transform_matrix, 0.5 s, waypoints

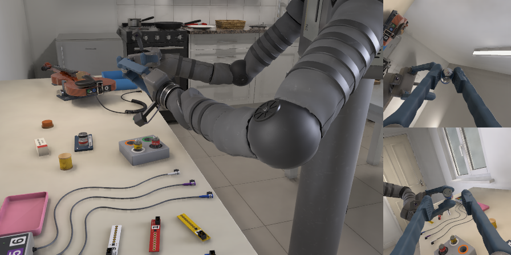R 593 -7 244, -1 99 16, 99 4 -15, 55. L 586 69 235, 79 -57 23, 15 54 83, 20. Camera 298 943 420, 12 -92 -36, -99 -13 1
right matrix: 0.155 0.988 -0.015 0.593 -0.160 0.040 0.986 -0.007 0.975 -0.150 0.164 0.244; gripper: 0.055
left matrix: 0.597 0.147 0.789 0.586 0.618 0.543 -0.569 0.069 -0.512 0.827 0.233 0.235; gripper: 0.020

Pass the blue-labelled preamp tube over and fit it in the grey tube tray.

right matrix: 0.145 0.989 -0.007 0.592 -0.160 0.031 0.987 0.038 0.976 -0.142 0.163 0.252
left matrix: 0.597 0.147 0.788 0.586 0.618 0.543 -0.569 0.069 -0.511 0.827 0.233 0.235; gripper: 0.000
